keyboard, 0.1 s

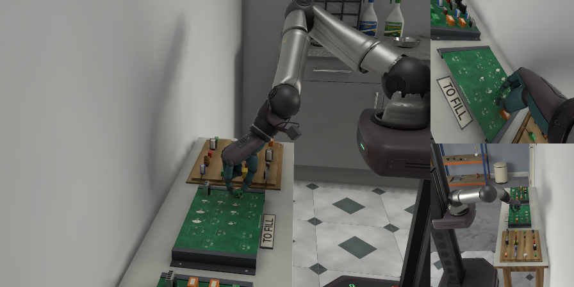R 53 520 934, -4 100 0, -93 -3 -35, 6, tips 15 32 124, 15 62 125, 6 45 62, -10 43 56, -22 42 51. Base. Camera 586, 0 39 92, 100 1 0

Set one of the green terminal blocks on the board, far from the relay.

> d1 s16 q6 x6
